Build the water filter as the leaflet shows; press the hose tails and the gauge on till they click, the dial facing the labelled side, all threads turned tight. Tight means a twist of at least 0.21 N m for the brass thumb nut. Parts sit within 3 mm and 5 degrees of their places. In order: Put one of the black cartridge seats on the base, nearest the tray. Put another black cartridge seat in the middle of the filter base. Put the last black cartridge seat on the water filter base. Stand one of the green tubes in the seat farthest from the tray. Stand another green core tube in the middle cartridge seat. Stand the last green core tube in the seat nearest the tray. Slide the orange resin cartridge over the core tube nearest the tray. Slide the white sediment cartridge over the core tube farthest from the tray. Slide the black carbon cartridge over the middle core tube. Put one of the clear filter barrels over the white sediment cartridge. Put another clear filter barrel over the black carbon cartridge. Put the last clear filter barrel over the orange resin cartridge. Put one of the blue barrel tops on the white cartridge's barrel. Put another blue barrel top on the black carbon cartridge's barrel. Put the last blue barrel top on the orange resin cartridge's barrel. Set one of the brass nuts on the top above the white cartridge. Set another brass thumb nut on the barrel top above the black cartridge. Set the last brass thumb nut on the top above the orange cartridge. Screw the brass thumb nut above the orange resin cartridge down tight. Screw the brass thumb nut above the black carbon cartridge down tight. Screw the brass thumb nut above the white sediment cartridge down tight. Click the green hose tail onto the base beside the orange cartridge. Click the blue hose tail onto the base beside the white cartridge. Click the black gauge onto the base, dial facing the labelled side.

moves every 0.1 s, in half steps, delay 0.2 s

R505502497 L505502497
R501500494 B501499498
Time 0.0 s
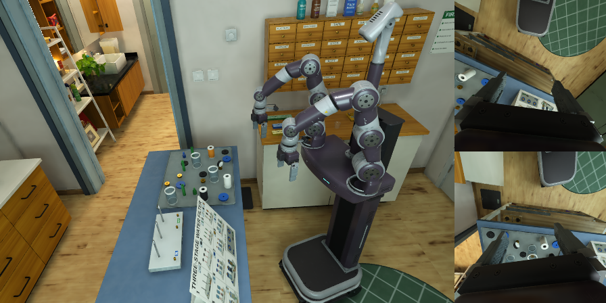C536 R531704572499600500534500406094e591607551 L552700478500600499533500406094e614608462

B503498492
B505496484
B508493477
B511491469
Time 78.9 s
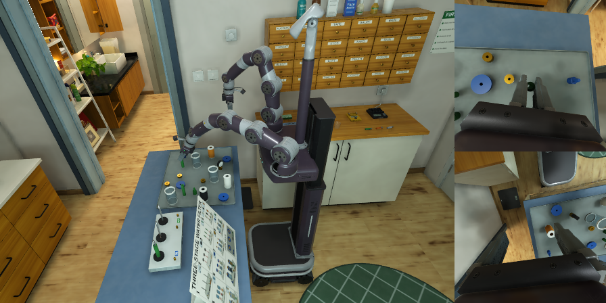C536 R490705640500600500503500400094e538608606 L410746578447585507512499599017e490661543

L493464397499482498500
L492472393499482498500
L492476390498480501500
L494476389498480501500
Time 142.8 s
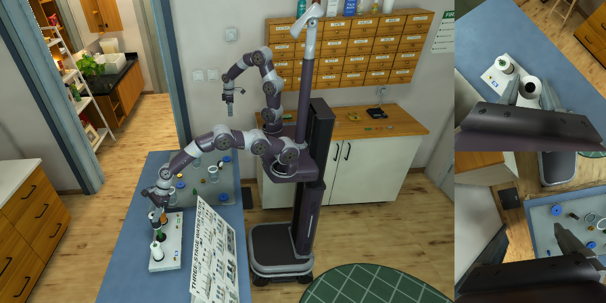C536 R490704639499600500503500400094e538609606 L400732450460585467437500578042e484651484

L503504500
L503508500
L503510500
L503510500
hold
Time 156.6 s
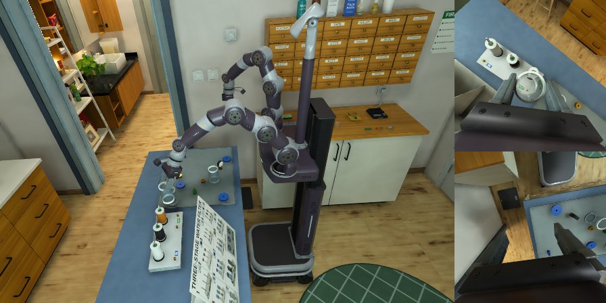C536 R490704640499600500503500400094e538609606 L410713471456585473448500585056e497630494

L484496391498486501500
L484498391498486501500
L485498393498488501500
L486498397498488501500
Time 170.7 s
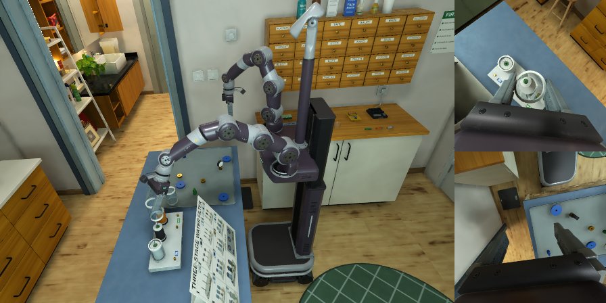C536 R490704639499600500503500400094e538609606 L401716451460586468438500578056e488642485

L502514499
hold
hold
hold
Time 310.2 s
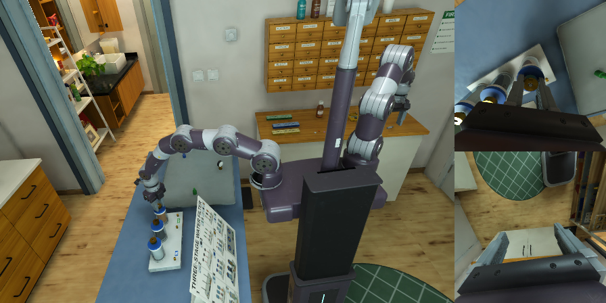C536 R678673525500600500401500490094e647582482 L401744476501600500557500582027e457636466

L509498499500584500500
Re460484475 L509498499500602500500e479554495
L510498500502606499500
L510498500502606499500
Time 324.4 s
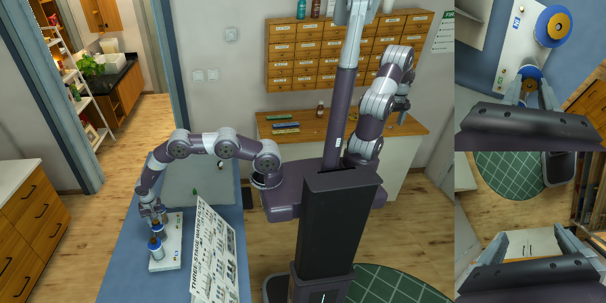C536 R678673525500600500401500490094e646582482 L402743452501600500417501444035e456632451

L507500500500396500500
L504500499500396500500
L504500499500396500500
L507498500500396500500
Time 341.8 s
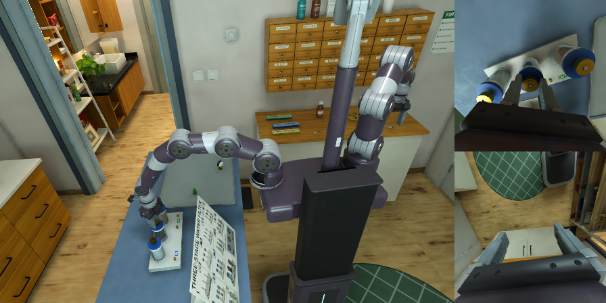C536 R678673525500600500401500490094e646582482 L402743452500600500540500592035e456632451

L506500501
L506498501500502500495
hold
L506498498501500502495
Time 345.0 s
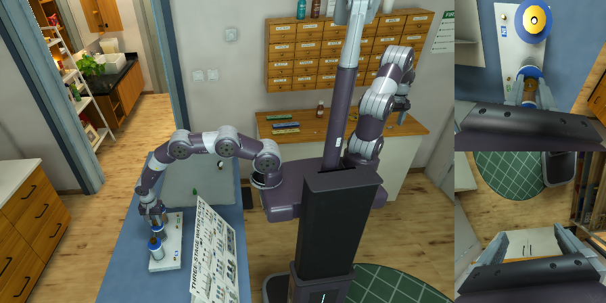C536 R678673525500600500401500490094e646582482 L402744451501600500403501524027e456632451

L506496501501604502500
L506496501500596500500
L506496501500560500500
L506496501501522502500
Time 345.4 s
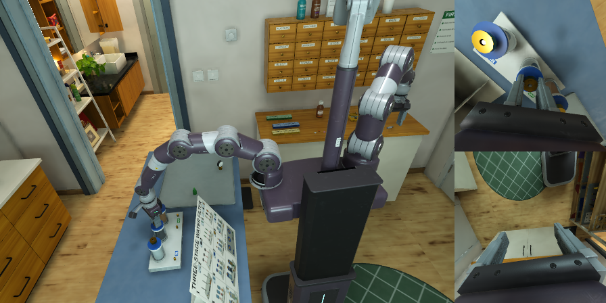C536 R677673525500600500401500490094e646582482 L402744452501600500447501585027e457632451

hold
hold
L506496501500500500510
L506496501500500500508
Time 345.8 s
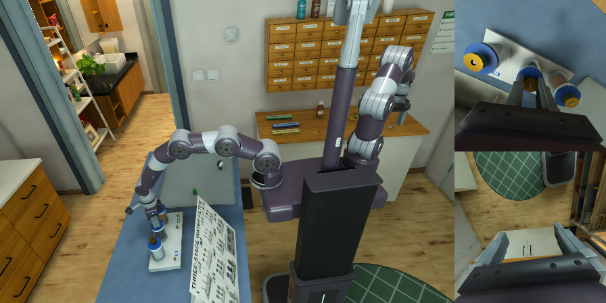C536 R678673525500600500401500490094e646582482 L402744452500600500464500593027e457632451

hold
hold
L506502498500492500500
L506500498500456500500
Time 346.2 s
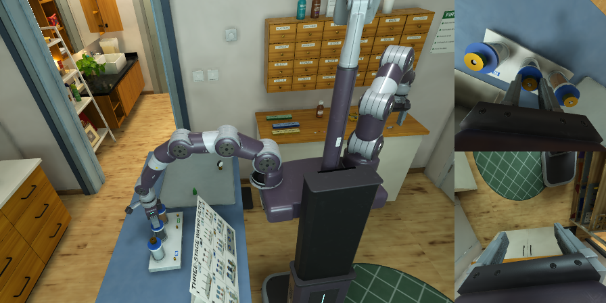C536 R678673525500600500401500490094e646582482 L402743452500600500464500593035e457632451

L506500498498418501500
L507498500498400501500
L506498501501396502500
L506498501501396502500
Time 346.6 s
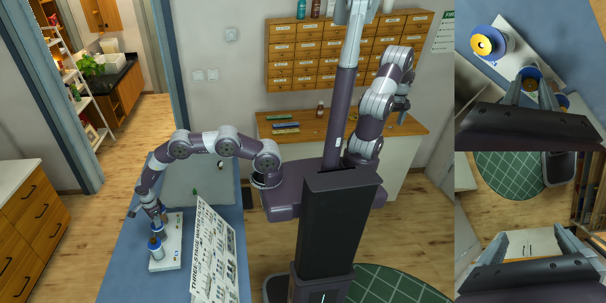C536 R678673525500600500401500490094e646582482 L402743452500600499422501563035e457632451

L507500500500396500500
L507500500500396500500
L507500500500396500500
L504498499500396500500
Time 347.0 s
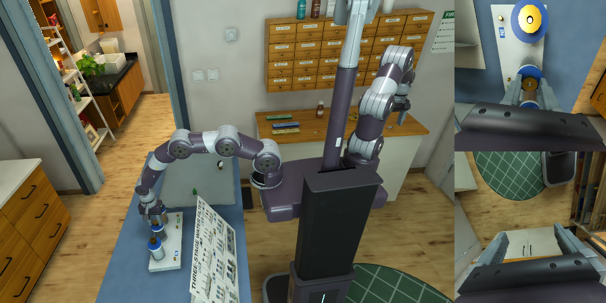C536 R678673525500600500401500490094e646582482 L402743452500600500401500489035e457632451

L504498499500396500500
L507500500500398500500
L507500500500396500500
L506498501500396500500
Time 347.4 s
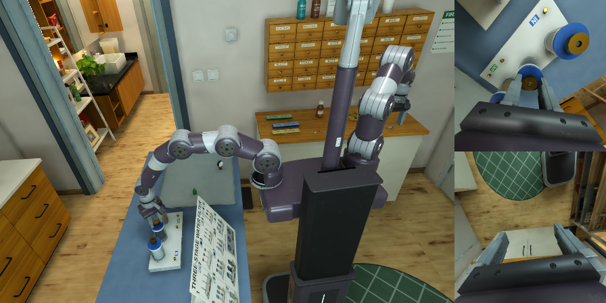C536 R678673525500600500401500490094e646582482 L402743452501600500437500422035e457632451

L506498501500396500500
Re460484475 L507498500500396500500e478550496
L507500500501396502500
L504500499501396502500
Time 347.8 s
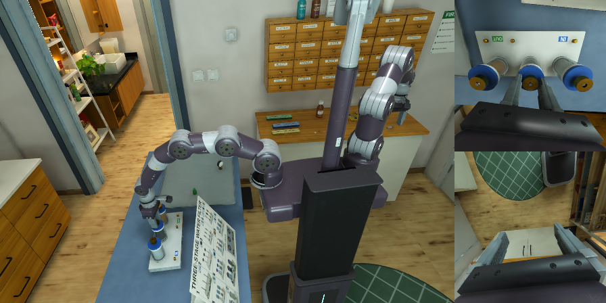C536 R678673525500600500401500490094e646583482 L402743452501600500511500401035e456632451

L504498499500396500500
L506498501500396500500
L507500500500396500500
L507498500500396500500
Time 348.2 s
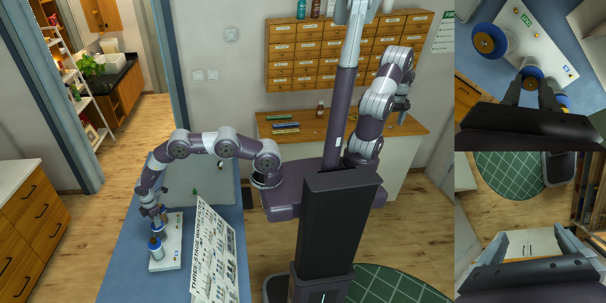C536 R678673525500600500401500490094e646583482 L402743452501600500584500445035e456632451

L504498499500396500500
L504500499498396501500
L507500500498396501500
L506498501500396503500
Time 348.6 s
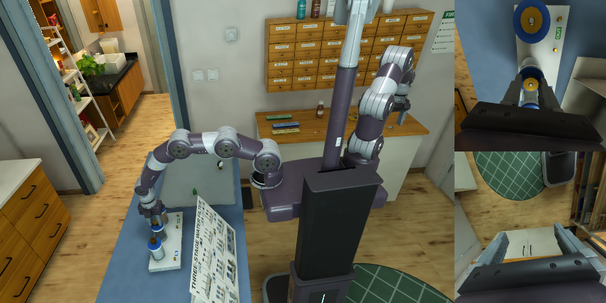C536 R678673525500600500401500490094e646583482 L402743452501600500599499511035e456632451

L506498501501396502500
L507500500500398500500
L506500498500404500500
L507500500500440500500
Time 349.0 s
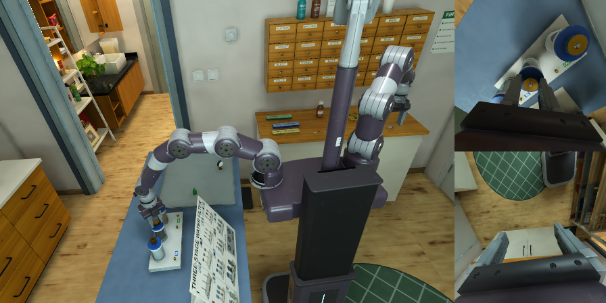C536 R678673525500600500401500490094e646583482 L402743452500600500563500578035e456632451

L506498501500478500500
hold
L504500499498502501495
hold
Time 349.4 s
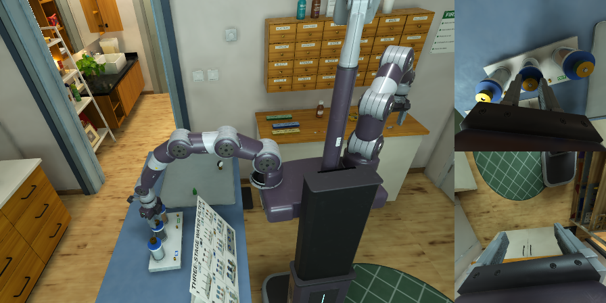C536 R678673525500600500401500490094e646583482 L402743452501600500539500592035e456632451

L507500500501500502495
hold
L506498498500500500495
hold
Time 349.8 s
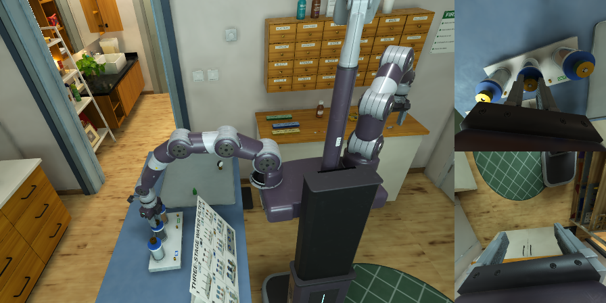C536 R678673525500600500401500490094e646583482 L402743452500600500540500592027e456632451

L506498498500508500500
L506498498500544500500
L506498498500584500500
L506498498500602500500
L506498498500604500500
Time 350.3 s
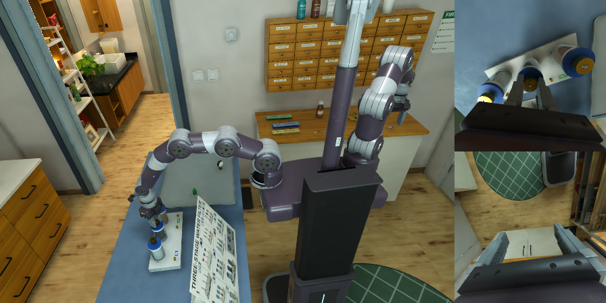C536 R678673525500600500401500490094e646583482 L402743452500600500559500580027e456632451

L506498498500606500500
L506498498500606500500
L505498497500606500500
L505498497500606500500
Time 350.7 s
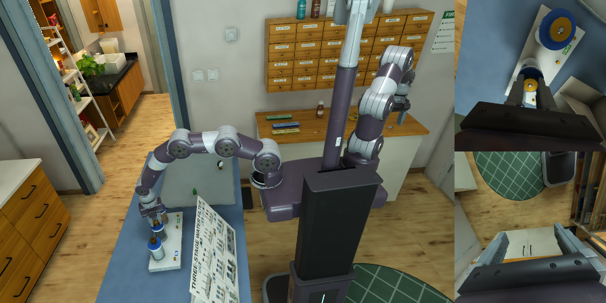C536 R678673525500600500401500490094e646583482 L402743452500600500599500515027e456632451

L503498498500606500500
L503498498500606500500
L503498498500606500500
L503498498498606501500
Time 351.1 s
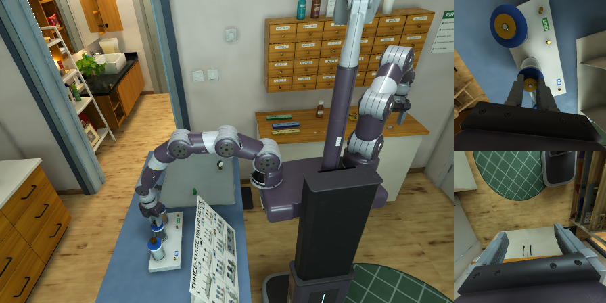C536 R678673525500600500401500490094e646583482 L403743452501600501580500440027e456632451

L503498498498608501500
L502498499501606502500
L502498499501606502500
L502498499500606503500
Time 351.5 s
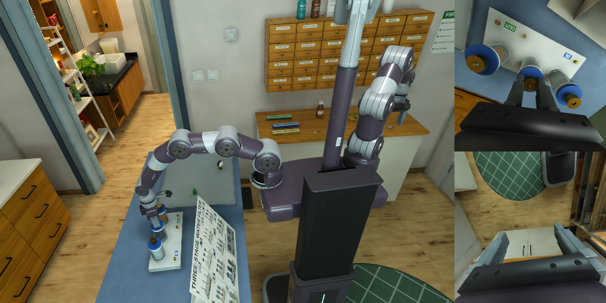C536 R678673525500600500401500490094e646583482 L403743452501600500513500401027e456632451

L502498499500606503500
L503498500500608500500
L503498500500608500500
L503498500501606502500
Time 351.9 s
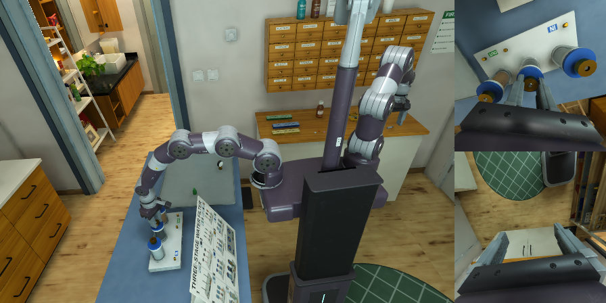C536 R678673525500600500401500490094e646583482 L403743451501600500439501421027e456632451

L503498500501606502500
L503496500500600503500
L503496500500564503500
L504498499500524500495
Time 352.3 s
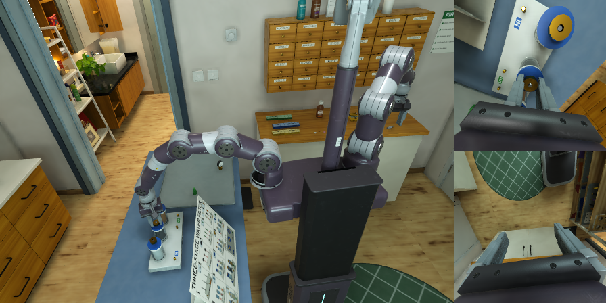C536 R678673525500600500401500490094e646583482 L402743452501600500401501487029e456632451

hold
hold
hold
hold
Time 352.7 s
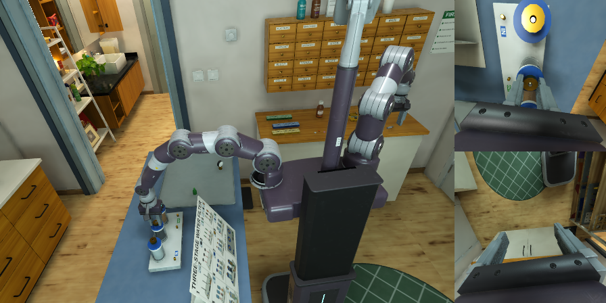C536 R678673525500600500401500490094e646583482 L402743452501600500400501506029e456632451

hold
hold
L504498499500500500510
L504498499500500500506
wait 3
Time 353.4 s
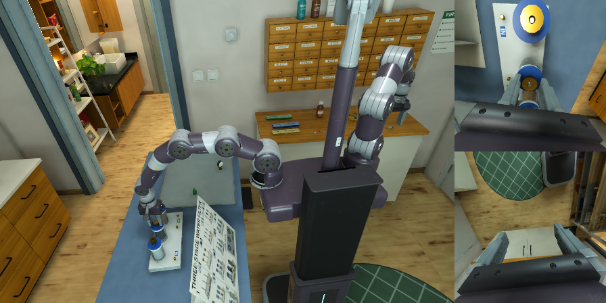C536 R677673525500600500401500490094e646583482 L402743452501600500400501506039e456632451

hold
hold
hold
L504488499
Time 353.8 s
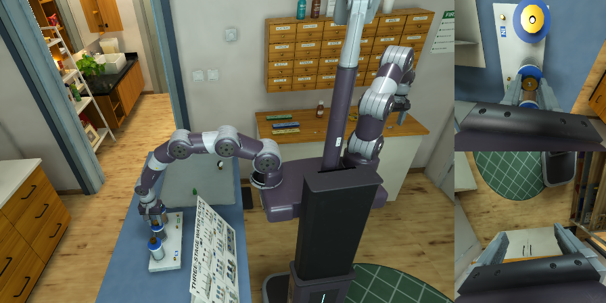C536 R678673525500600500401500490094e646583482 L402743452501600500400501506035e456632451

L506468498
L508456494498496501500
L509462489500490500500
L509476479500480500500
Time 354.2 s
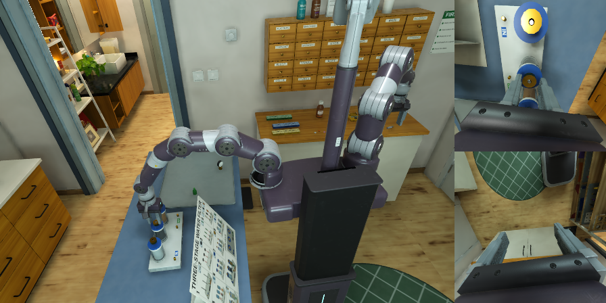C536 R677673525500600500401500490094e646583482 L402738451500600499400500505035e458627451

L508488470500472500500
L506498464500468500500
L508502463500466500500
L510502463500466500500
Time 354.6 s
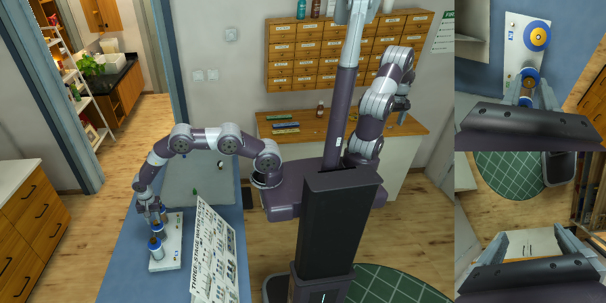C536 R678673525500600500401500490094e646583482 L403735445501600500401501486035e459625448

L510500463500466500500
L510500463500466500500
L509500464500466500500
L509500464498468501500
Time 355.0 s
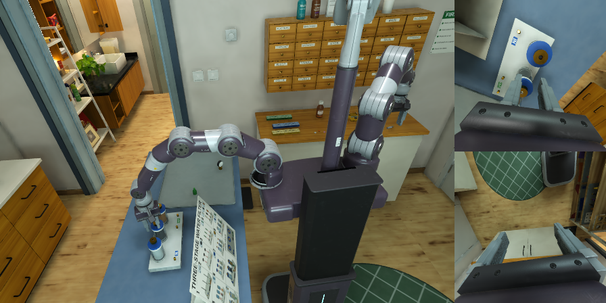C536 R678673525500600500401500490094e646583482 L404735437501600500408501461035e459625443

L509500464498468501500
L508500467500468500500
L510502469500470500500
L508500477500458500500
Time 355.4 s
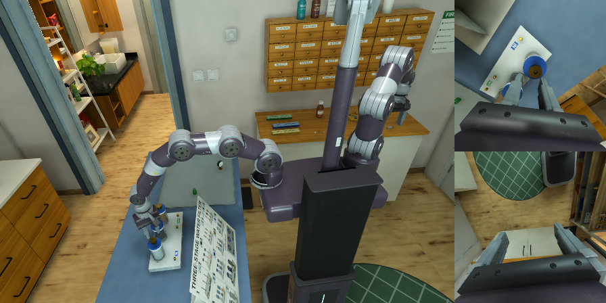C536 R678673525500600500401500490094e646583482 L404735430501600500421501439035e459625438

L506500491500430500500
L504500499498408501500
L507500503498402501500
L507498503500400500500
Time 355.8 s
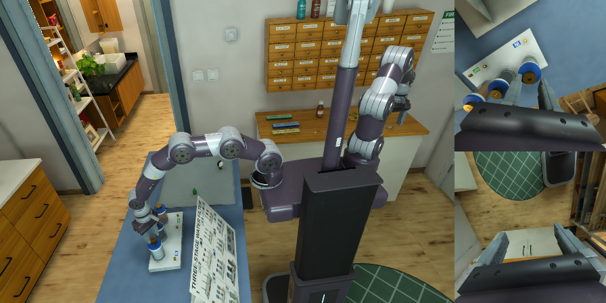C536 R678673525500600500401500490094e646583482 L405735426501600500467500406035e460626436

L506498501500400500500
L504500499501402502500
L506500501501400502500
L506498501500400500500
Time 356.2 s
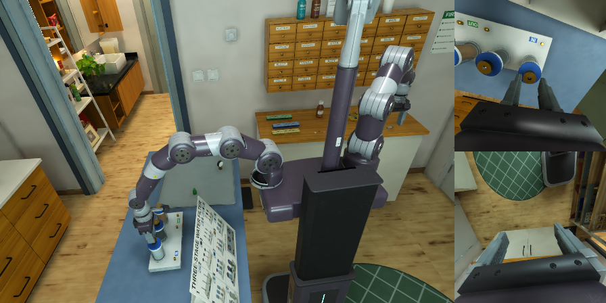C536 R678673525500600500401500490094e646583482 L405735426501600500532500405035e460626436

L506498501500400500500
L506500501500400500500
L506500501500400500500
L506500501501402502500
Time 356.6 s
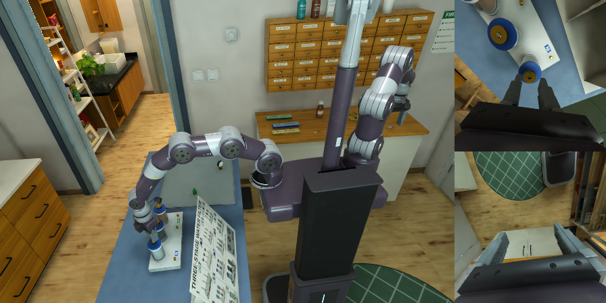C536 R678673525500600500401500490094e646583482 L405735426501600500592499462035e460626436

L506498501500400503500
L506498501500400500500
L506498501500402500500
L506500501500402500500
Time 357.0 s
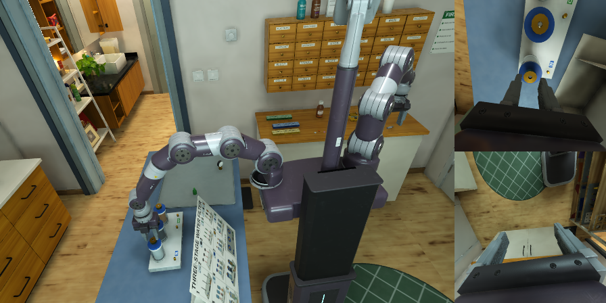C536 R678673525500600500401500490094e646583482 L405735426500600500596500526035e460626436

L506500501500400500500
L506500501500400500500
L506498501498400501500
L506498501498424501500
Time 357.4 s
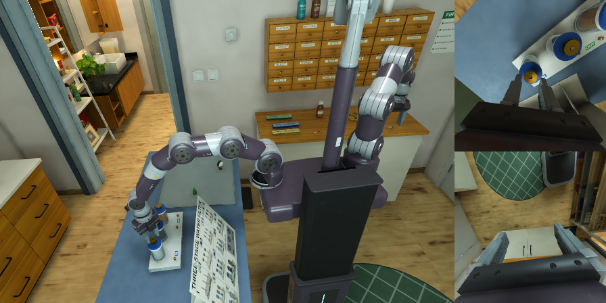C536 R678673525500600500401500490094e646583482 L405735426501600500544499590035e460626436

L506500501500464500500
L506500501500490500500
hold
hold
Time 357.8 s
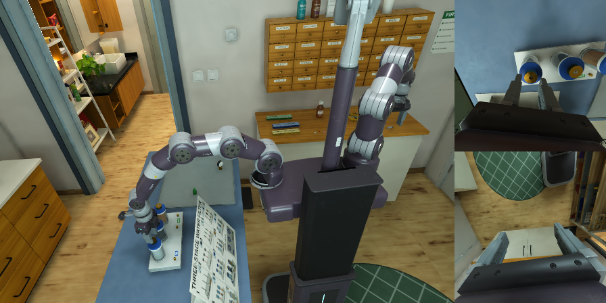C536 R678673525500600500401500490094e646583482 L405735426501600500520500598035e460626436

hold
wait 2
L504508502
L502520503
L504526502
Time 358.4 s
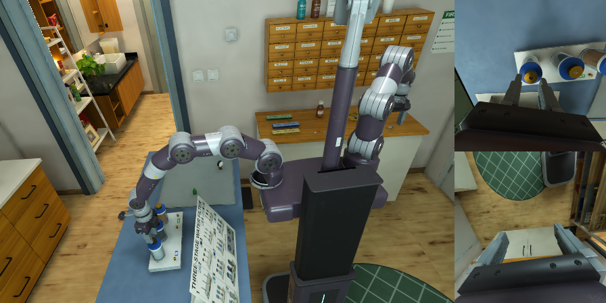C536 R678673525500600500401500490094e646583482 L405736427501600500520500598035e460626436

L506528501
L506524501
L506518501
L506508501
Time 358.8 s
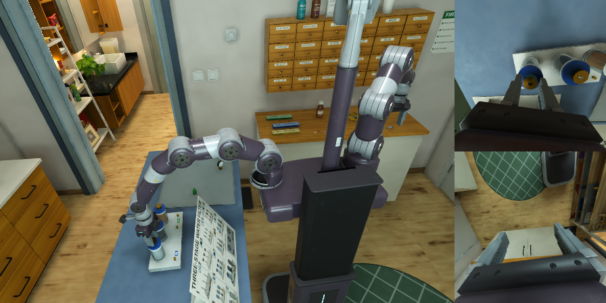C536 R678673525500600500401500490094e646583482 L404742427501600500520500598035e458631436

hold
hold
L506498501501500502495
hold
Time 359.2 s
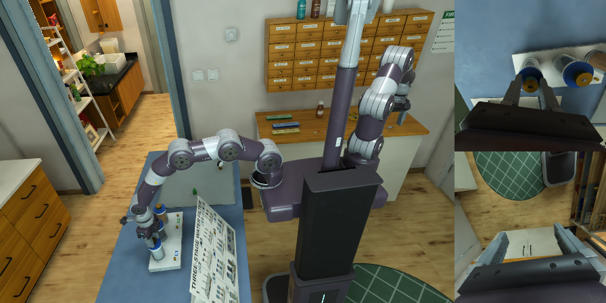C536 R678673525500600500401500490094e646583482 L404743427501600500520500598035e458632436

L506500501500500500495
hold
L506500501500508500500
L506500501500544500500
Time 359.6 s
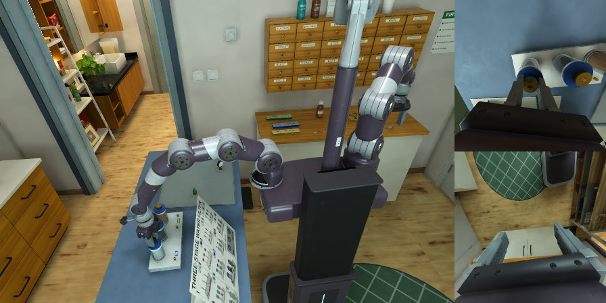C536 R678673525500600500401500490094e646583482 L404743427500600500520500598028e458632436

L506500501498582501495
Re461484476 L506500498500600503500e479550498
L506500498500604500500
L506500498500604500500
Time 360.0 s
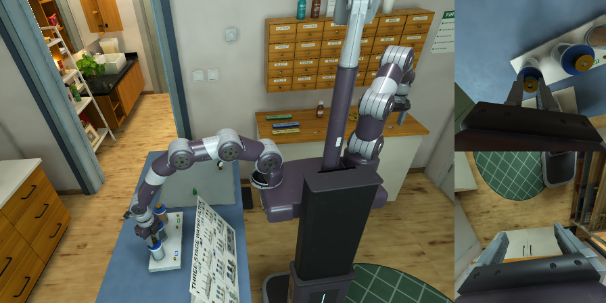C536 R678673525500600500401500490094e646583482 L404743427500600500566500575027e458632436

L504500499500604500500
L504500499500604500500
L504500499500604500500
L503500498500604500500
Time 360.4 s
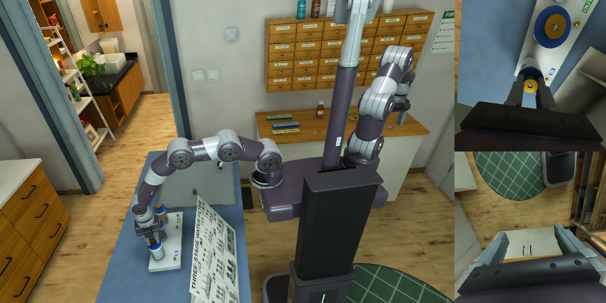C536 R678673525500600500401500490094e646583482 L405743427500600500600500507027e458632436

L503498498500604500500
L503498498500604500500
L503498498500604500500
L502498499500604500500
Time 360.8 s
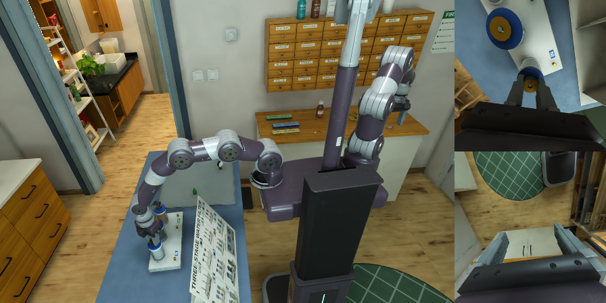C536 R678673525500600500401500490094e646583482 L405743427501600501575500434027e458632436

L502498499500604503500
L502498499500606503500
L502498499498604501500
L502498499500604500500
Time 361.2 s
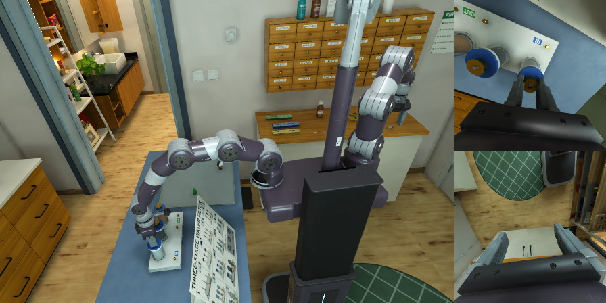C536 R678673525500600500401500490094e646583482 L405743427501600500507500400027e458632436

L503498500501604502500
L503498500500604503500
L503498500500604503500
L503498500500604500500
